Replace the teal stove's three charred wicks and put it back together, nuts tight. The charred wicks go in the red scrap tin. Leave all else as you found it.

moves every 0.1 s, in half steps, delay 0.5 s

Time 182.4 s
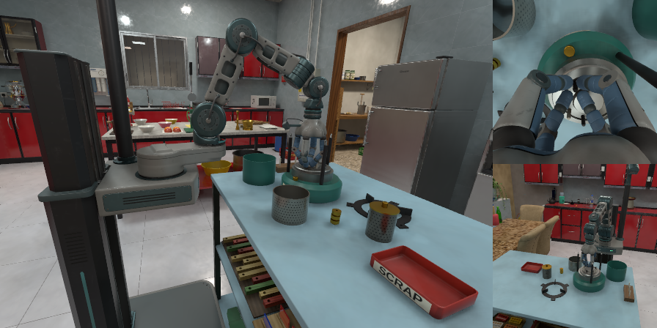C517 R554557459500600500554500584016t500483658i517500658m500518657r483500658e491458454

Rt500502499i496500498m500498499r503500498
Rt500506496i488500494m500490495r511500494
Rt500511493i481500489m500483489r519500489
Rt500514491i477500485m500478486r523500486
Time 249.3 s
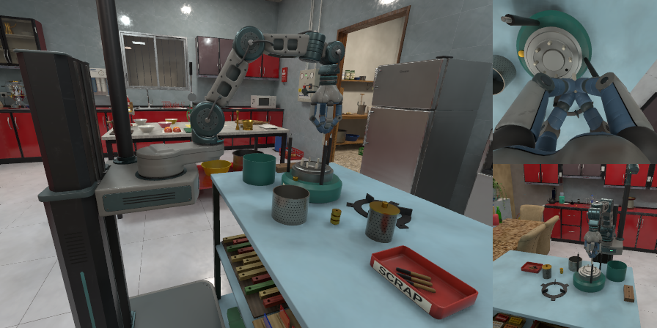C517 R572527471506600505600494495002t500490656i511500656m500511657r490500657e497461456

R504508502497500503500
R505518504495500506500
R506540507494500508500t500511494m501481488
R503558503494500508500
R501570503
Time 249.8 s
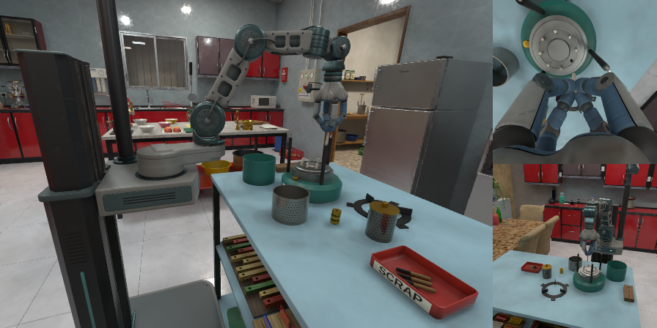C517 R573526467506600505600494495002t500490656i511500656m500511657r490500657e498461455

R501570503e509512515
R500552500
R498532499
R499514497
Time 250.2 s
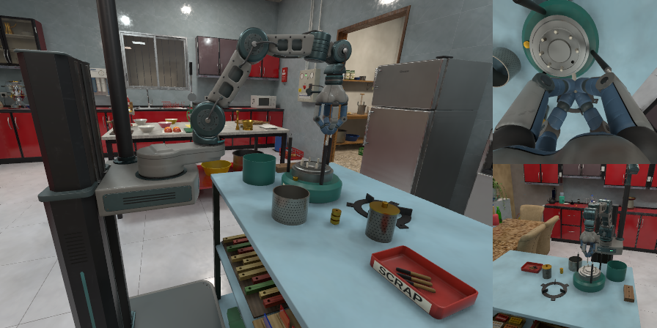C517 R573532468501600501600499495002t500490656i511500656m500511657r490500657e502464458

hold
hold
hold
R500502500
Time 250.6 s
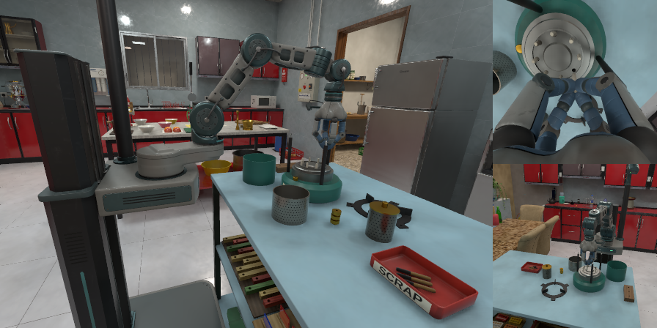C517 R573544468500600500600500495002t500490656i511500656m500511657r490500657e503466460

R500506500
R500508500
R500508500
R500508500i480500488m501481488
R500510500m501481488
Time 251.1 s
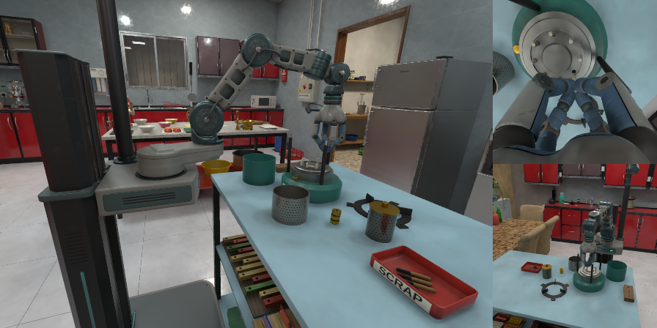C517 R573545468500600500600500495002t500490656i511500656m500511657r490500657e503466460

R500510500m501481488
R500510500m501481488
R500510500m501481488
R500510500m501481488
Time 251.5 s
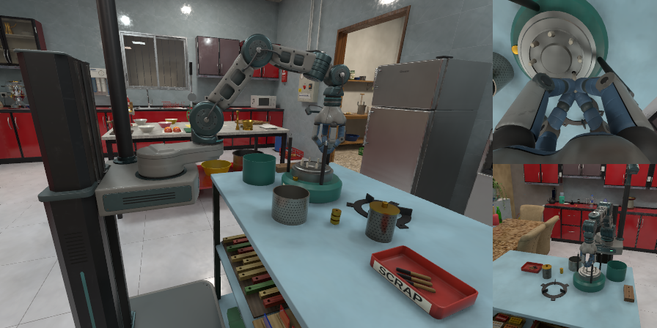C517 R573547468500600500600500495002t500490656i511500656m500511657r490500657e503466460

R500512500m501481488
R498512499m501481488
R498512499m501481488
R498510499m501481488
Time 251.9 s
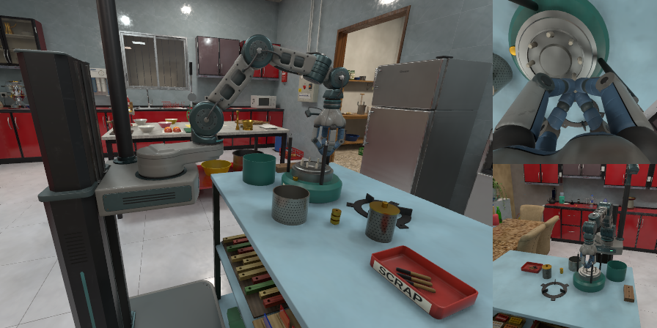C517 R573549468500600500600500495002t500490656i511500656m500511657r490500657e504467460

R500510500m501481488
R500510500t500510494m502481488
R500512500m502481488r518500489
R498512499m502481488
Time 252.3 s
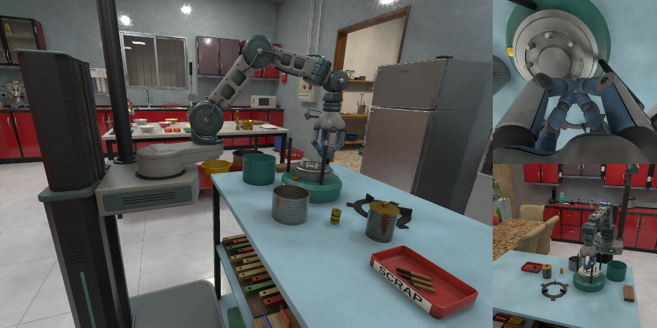C517 R573552468500600500600500495002t500490656i511500656m500511657r490500657e504467460

R498512499m502481488
R498510499m502481488
R500510500m502481488
R500510500m502481488
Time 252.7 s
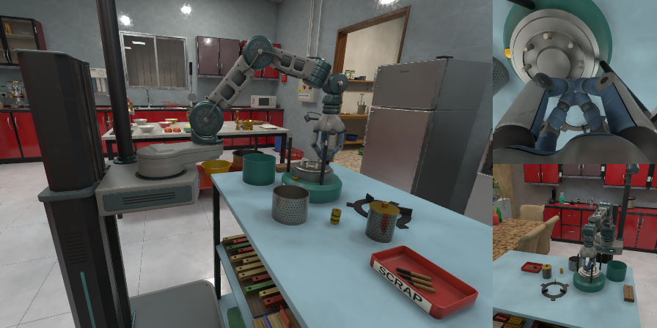C517 R573554468500600500600500495002t500490656i511500656m500511656r490500657e505467460

Rm502481488
Rm502481488
Rm502481488
Rm502481488
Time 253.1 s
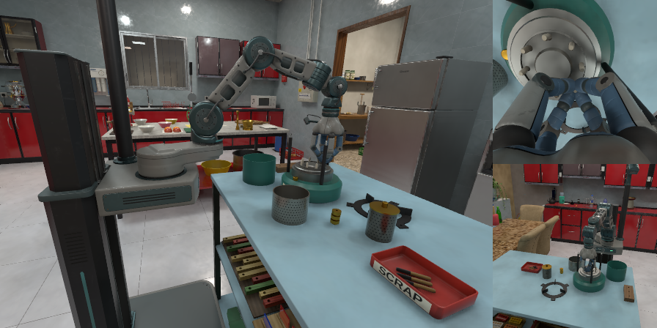C517 R573556468500600500600500495002t500490656i511500656m500511656r490500657e505468460

Rm502481488
Rt500505498i490500495m501490495r510500495
Rt500499500i499500500m500499500r500500501
Rt500498500i502500500m500502500r498500500
Rt500497499i504500499m500504499r497500499
Ri503500499m500503499
Rt500498500
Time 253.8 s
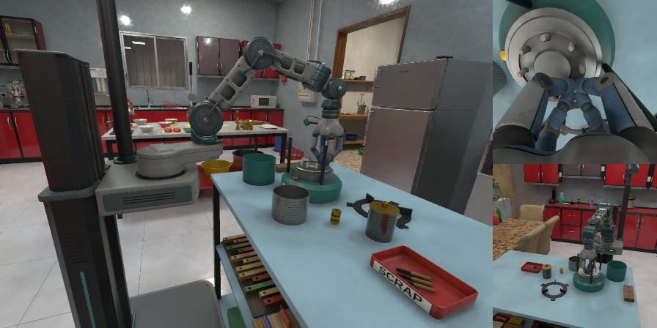C517 R573557468500600500600500495002t500489656i512500656m500511657r490500657e505468460

Rt500498501i501500501m500502501r497500501
Rt500498501i501500501r497500501
Rt500498501i501500501m500502501r497500501
hold
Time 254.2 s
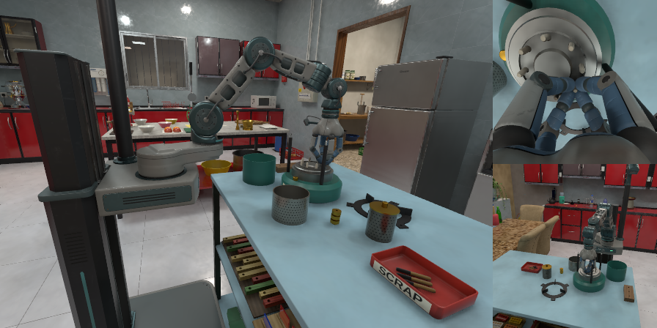C517 R573557468500600500600500495009t500486656i515500656m500514656r487500657e505468460

hold
Rr499500500
hold
hold
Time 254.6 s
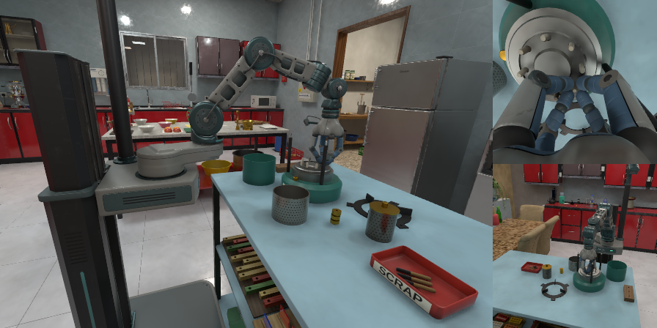C517 R573557468500600500600500495013t500484657i516500657m500516657r484500657e505468460

hold
hold
hold
hold
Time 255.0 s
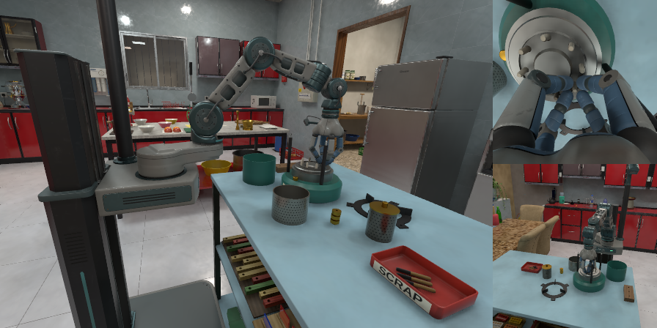C517 R573557468500600500600500495014t500483657i517500657m500517657r483500658e505468460

hold
hold
hold
hold
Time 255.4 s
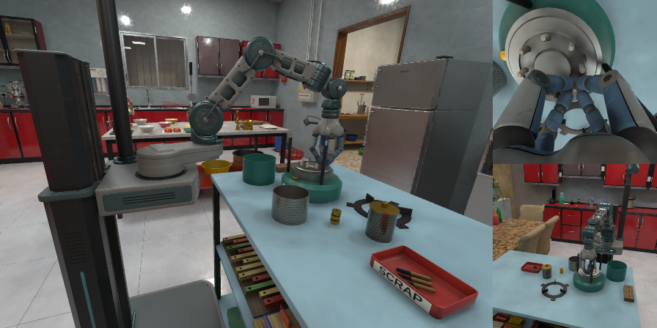C517 R573557468500600500600500495014t500483657i517500657m500517657r483500658e505468460

hold
hold
hold
R500490500
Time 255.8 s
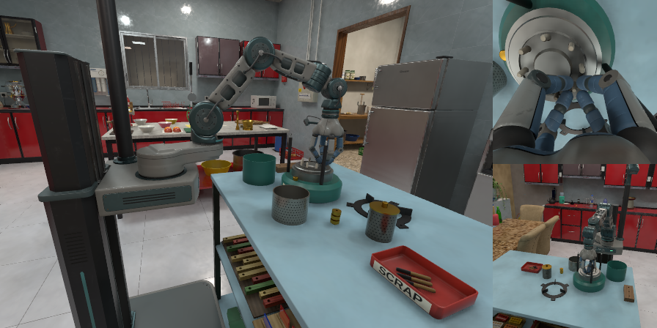C517 R573557468500600500600500495014t500483657i517500657m500517657r483500658e505468460

R500476500
R500454496
R500436491
R502420477
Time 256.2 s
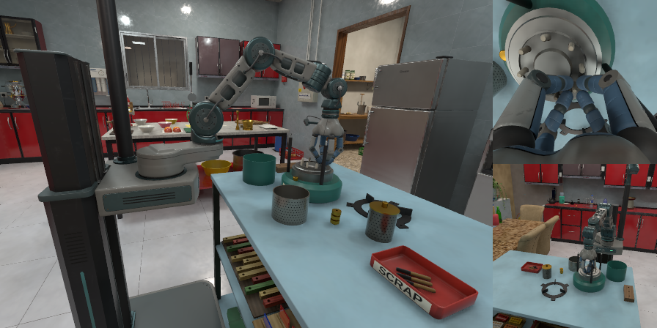C517 R573557468500600500600500495014t500483657i517500657m500517657r483500658e505468460

R505412459500502500500
R511426432
R513446414499504502500
R515472399499504502500
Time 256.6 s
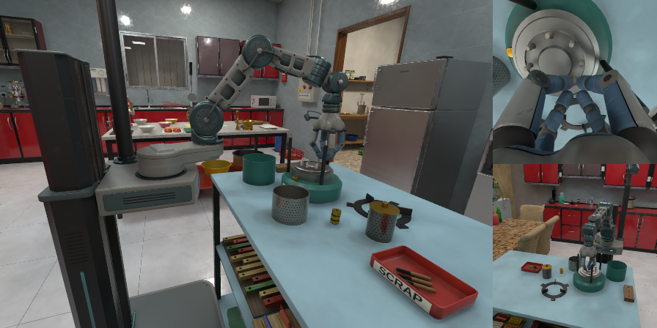C517 R573549467500600500600500495014t500483657i517500657m500517657r483500658e503466459

R514490395500506500500
R516506391500506500500
R518514392500504500500
R521524395500504500500
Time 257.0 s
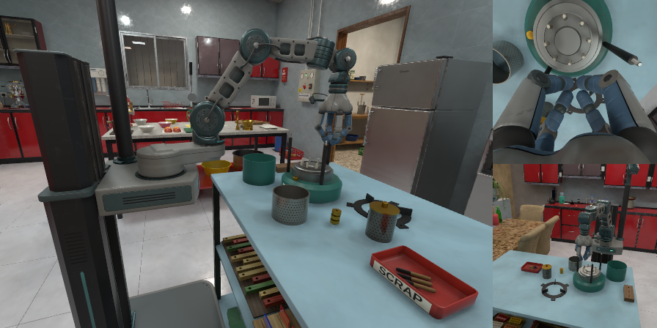C517 R575533455500600500600500494014t500483657i517500657m500517657r483500658e503464453

R522530398500506500500t500493500i506500500m500506500r494500500
R525540401500506500500t500482500i518500500m500518500r482500500
R526546404500504500500t500471500i529500500m500529500r471500500
R527554411498504499500t500468500i533500500m500533500r467500500
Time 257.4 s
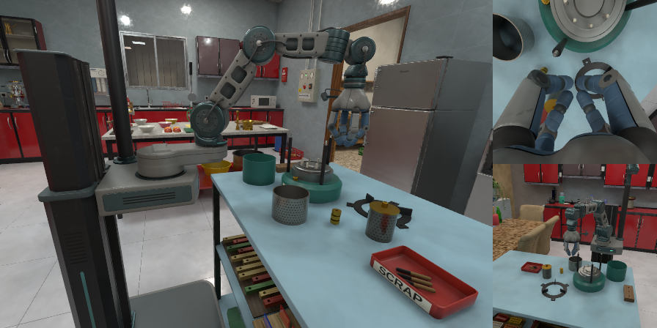C517 R579533432500600500600500490014t500483657i517500657m500517657r483500658e507465441

R527558416498506499500t500478500
R526556428
R522548442501504498500t500497500
R514534460
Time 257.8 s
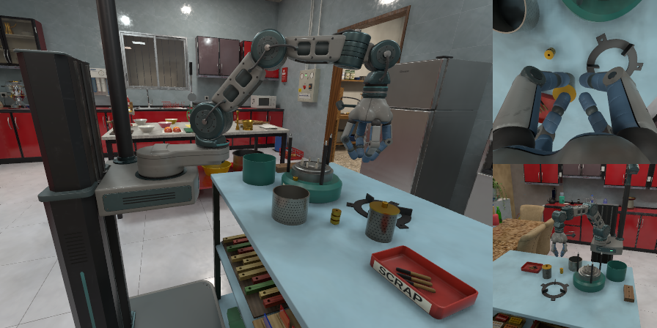C517 R584541412500600500599501487047t500466657i532500658m500532658r468500658e514471429

R508520477
R504510491
hold
hold
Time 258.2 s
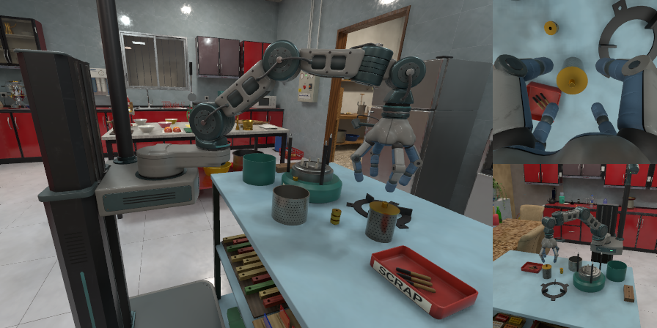C517 R589552397500600500599501483091t500445657i555500657m500555658r445500658e521480419

R500498500
hold
R500506500
R500516500e501510507
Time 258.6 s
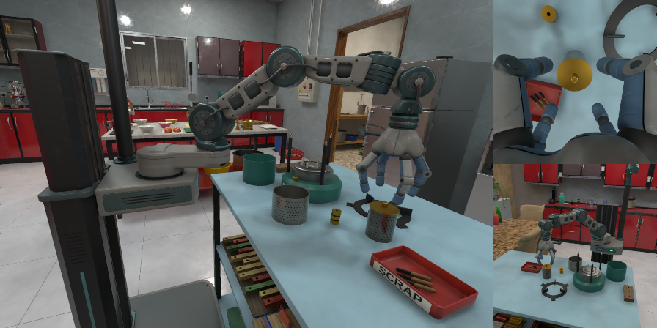C517 R590555393500600500599500483092t500445657i555500657m500555657r444500658e523482417

R500536500
R499558502
R498570499
R500568500
R501554503
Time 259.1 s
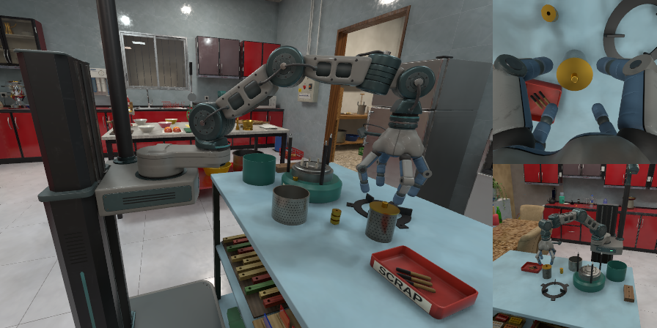C517 R590556393500600500599500483092t500445657i555500657m500555657r444500658e523482417

R500536500
R501518498
hold
R500502500
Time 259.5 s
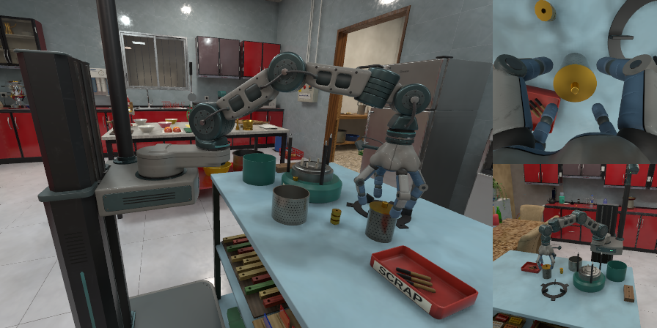C517 R590568393500600501599500483092t500445657i555500657m500555657r444500658e525486417

Rt500505500i495500500m500495500r505500500
hold
Rt500505500i495500500m500495500r505500500
Rt500505500i495500500m500495500r505500500
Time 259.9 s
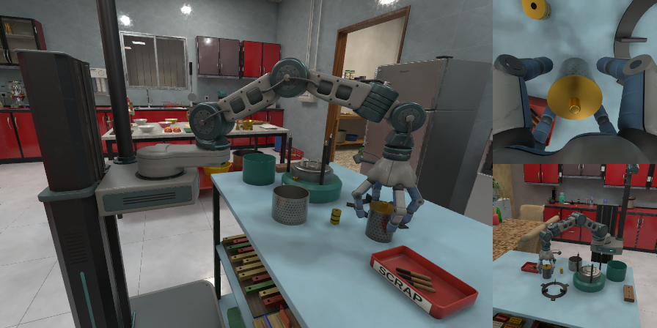C517 R590575393500600500599500483092t500445657i555500657m500555657r444500658e526488417

Rt500505500i495500500m500495500r505500500
Rt500505500i495500500m500495500r505500500
Rt500505500i495500500m500495500r505500500
Rt500505500i495500500m500495500r506500500
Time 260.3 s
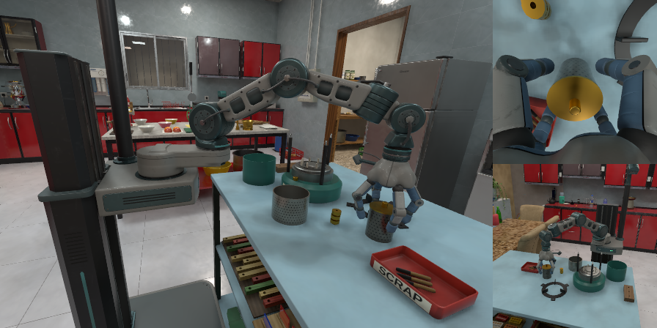C517 R590575393500600500599500483084t500449658i552500657m500552658r448500658e525488417

Rt500505500i495500500m500495500r506500500
Rt500505500i495500500m500495500r506500500
Rt500499500i495500500m500495500r506500500
Rt500503499i496500499m500496499r504500499
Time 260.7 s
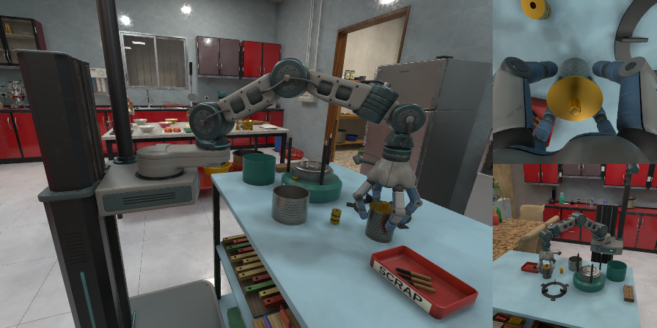C517 R590575393500600500599500483073t500455658i546500658m500547658r453500658e525488417

Rt500508498i489500497m500489497r511500497
Rt500513496i482500494m500482494r518500494
Rt500513496i480500494m500481494r520500493
Ri481500494
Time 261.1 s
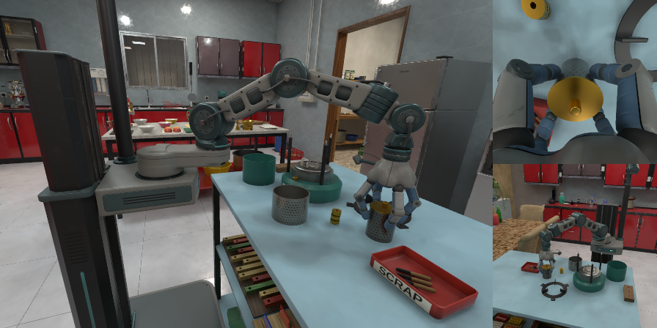C517 R590575393500600500599500483063t500459657i542500658m500541658r459500658e525488417

Rm500481494
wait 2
R500488500
R499476502
R500456511
R497440525
R499432550
R498434574
R498434587
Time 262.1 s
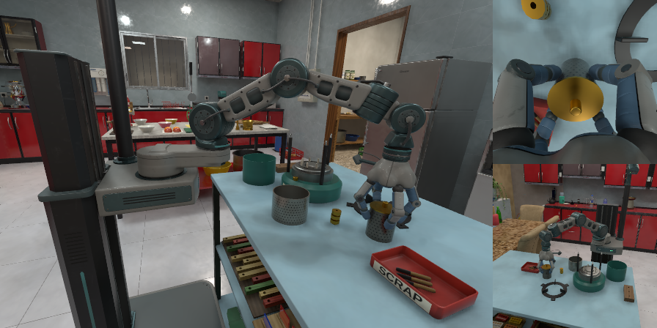C517 R590574393500600500599500483061t500460657i541500657m500541657r460500657e525487417

R497432589
R497432589
R497434591
R492436591
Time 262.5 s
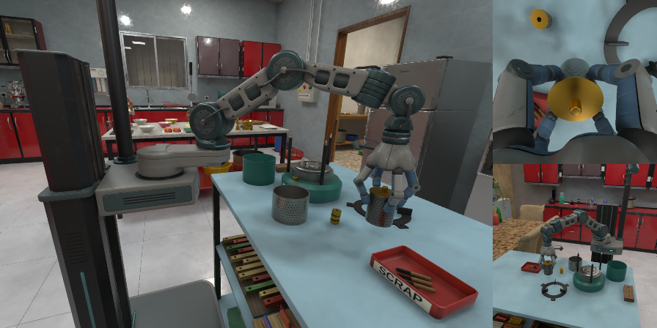C517 R590562400500600500599500483061t500461657i541500657m500541657r461500657e522481423

R485440592
R474444591
R465450592
R456454592
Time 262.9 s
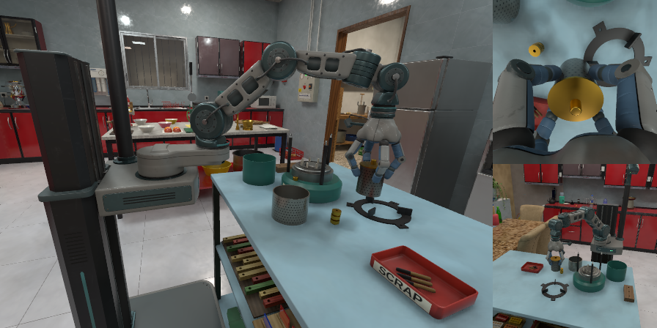C517 R589548419500600500599500483061t500461657i541500657m500541657r461500657e518475434

R448462591
R439468587
R434476580e438472551
R434482569e440476545
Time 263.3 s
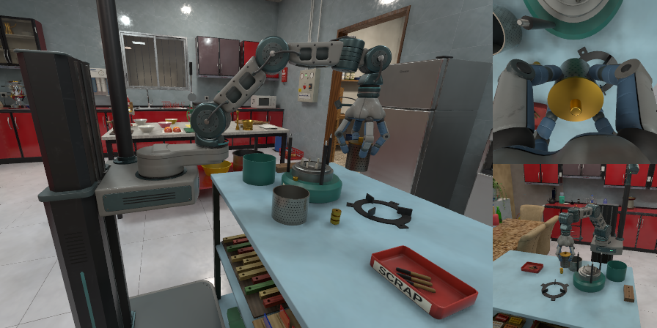C517 R585536438500600500599500483061t500461657i541500657m500541657r461500657e512469444

R442490557e448480534
R459494537e463486519
R475496522e478492510
R489498510
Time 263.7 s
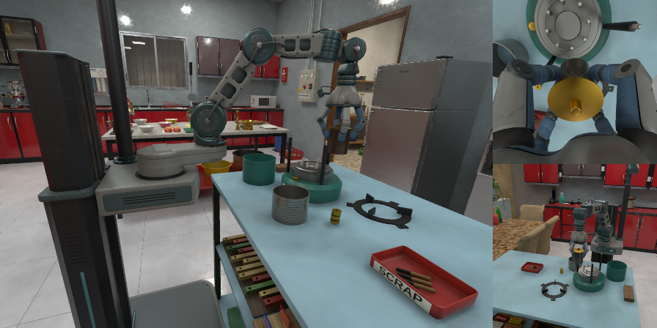C517 R574528456501600500599499483061t500461657i541500657m500541657r461500657e499462454

R496500505499500502500
Rt500511497i481500494m501481494r518500494
Rm501481493
Rm501481493
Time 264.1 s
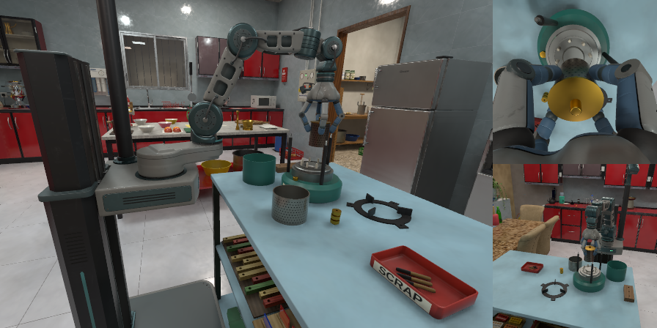C517 R563527467501600500599499483061t500461657i541500657m500541657r461500657e490459459

R501504498m501481494
R501514498m501481494
R499532497m501481494
R498552499m501481494
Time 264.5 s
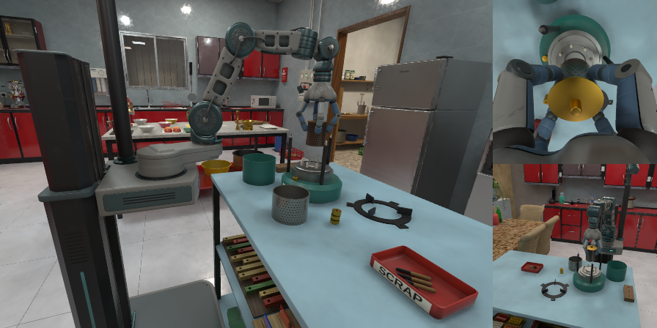C517 R562527468500600500598500483061t500461657i541500657m500541657r461500657e490459460

R500564500m501481494
R500564500m502481494
R500554500m502481494
R498538499m502481494
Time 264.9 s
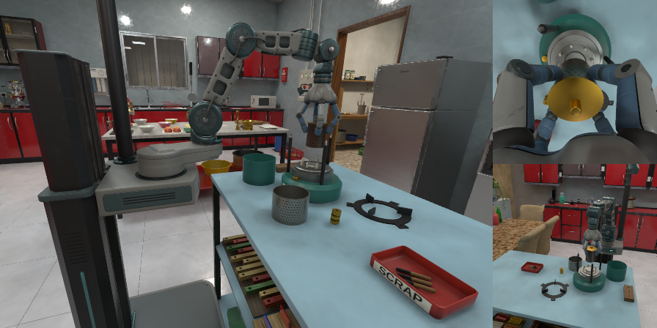C517 R562530467500600500598500483061t500461657i541500657m500541657r461500657e491459460

R500524500m502481494
R500518500m502481494
R500512500m502481494
Rm502481494
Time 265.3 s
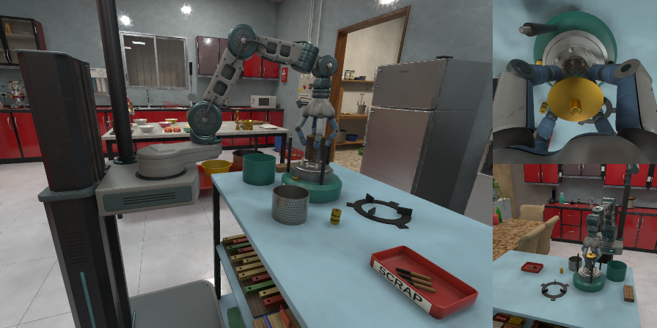C517 R562543467500600500598500483061t500461657i541500657m500540657r461500657e492460460

R500500500m502481494
Rm502481494
Rm502481494
Rt500508498i485500496m501486496r514500496
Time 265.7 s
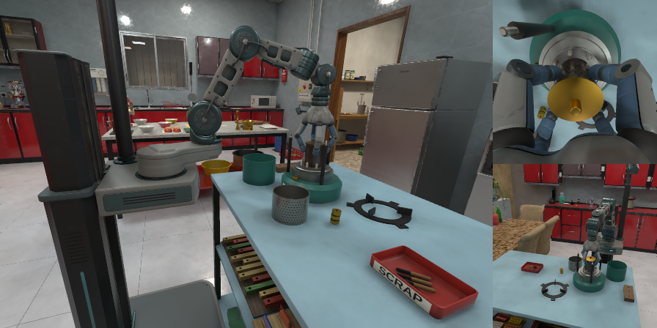C517 R562547467500600500598500483061t500461657i541500657m500540657r461500657e493461461

Rt500503500i495500499m500495499r505500499
Rt500499500i501500500m500501500r499500500
Rt500497500i503500500m500503500r497500500
Rt500495500i505500500m500505500r495500500
Rt500485500i515500500m500515500r484500500
Rt500487500i512500500m500512500r486500500
Rr490500500
Rr497500500
Ri501500500
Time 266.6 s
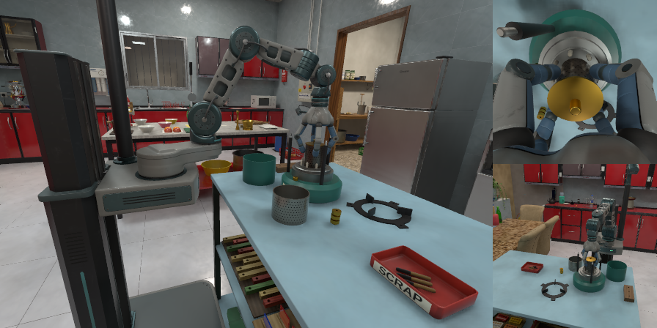C517 R562547467500600500598500483066t500458657i543500658m500543657r458500658e493461461

hold
hold
R500488500
R500474500
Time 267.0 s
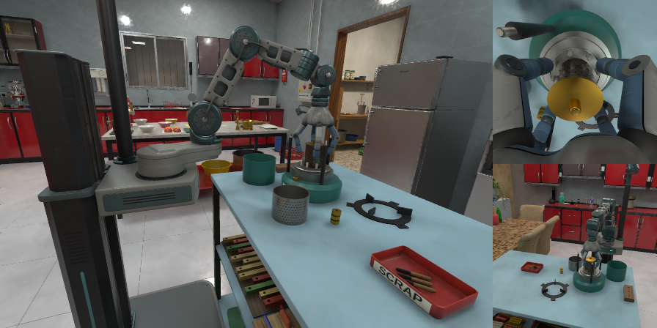C517 R562547467500600500598500483092t500444657i555500658m500555657r445500658e493461461

R498448499
R496428498
R490414493
R477416483
R458442470
R442474459
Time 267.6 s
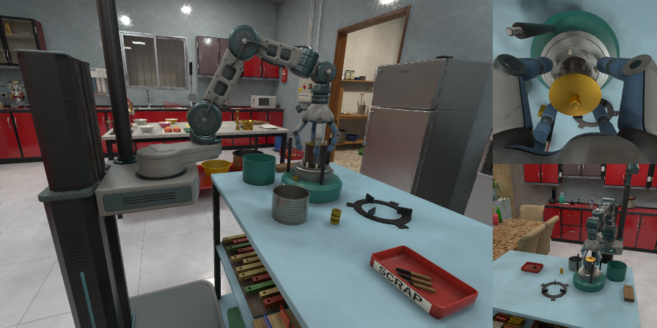C517 R562542467500600500598500483092t500444657i555500658m500555657r445500658e492460460

R429506444
R426528431
R432546421
R442558419
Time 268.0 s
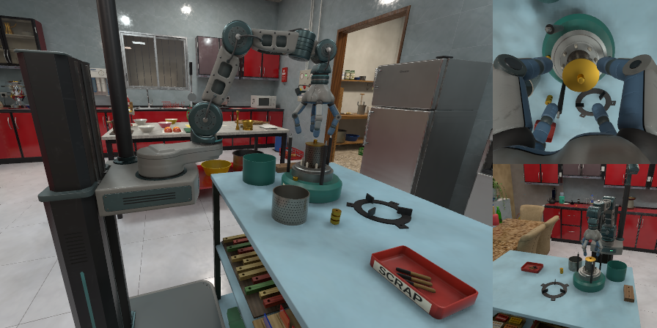C517 R557526464500600500598500483092t500444657i555500658m500555657r445500658e485457458

R454566418
R463572417t500494500i506500500m500506500r494500500
R471576417t500482500i518500500m500518500r482500500
R479578420t500480500i521500500m500521500r479500500
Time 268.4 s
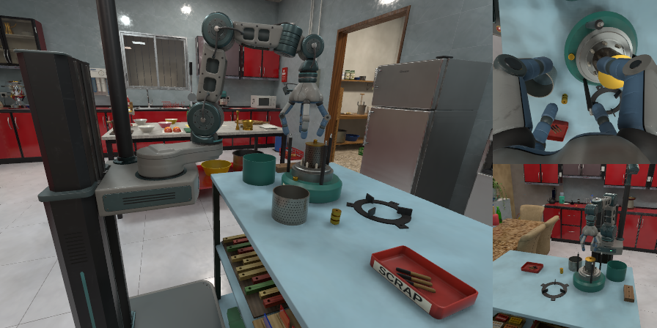C517 R543531450501600500599500483092t500444657i555500658m500555657r445500658e472453455

R484572427
R488560440
R491542457
R494526473m500501500
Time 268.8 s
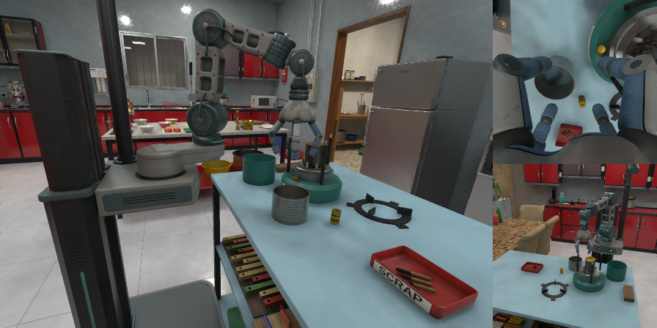C517 R535546433500600500599500483105t500437658i561500658m500561658r439500658e471453451

R499512488
hold
hold
hold
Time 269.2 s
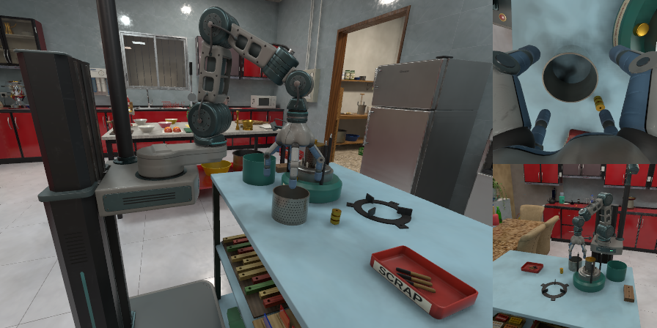C517 R532558420500600500599500483134t500423657i577500658m500577658r423500658e477454444

R500508500
R500520500
R500540500
R500554500
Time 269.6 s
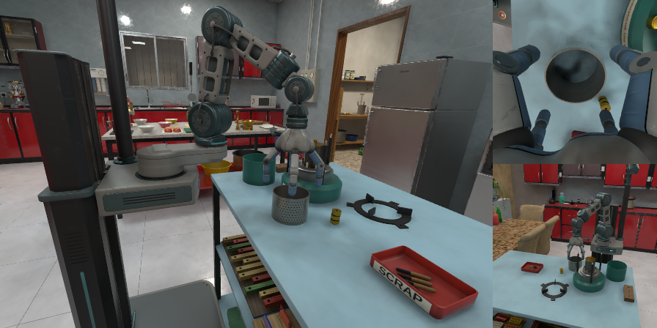C517 R532560419500600500598500483135t500423657i577500658m500577658r423500658e478454443

R500554500
R500546500
R500534500
R500522500
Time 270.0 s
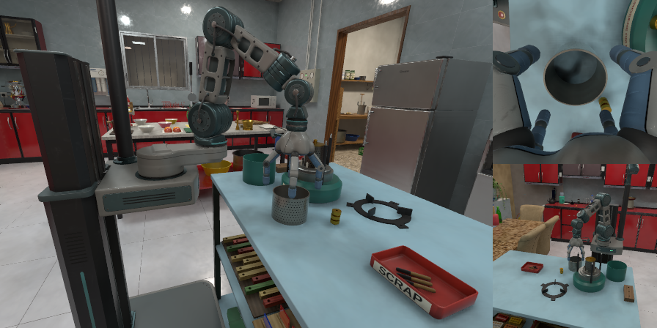C517 R532564419500600500598500483135t500423657i577500658m500577658r423500658e481454442

R500510500
hold
hold
Rt500505500i496500500m500495500r504500500
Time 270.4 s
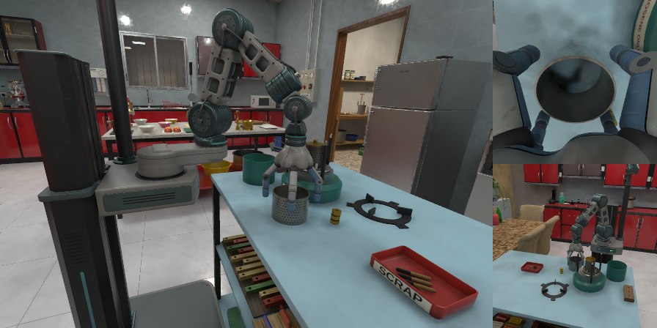C517 R532574419500600500598500483135t500423657i577500658m500577658r423500658e487456439

hold
Rt500505500i496500500m500495500
Rt500505500i496500500m500495500r504500500
Rt500505500i496500500m500495500r504500500
Rt500506500i496500500m500495500r504500500
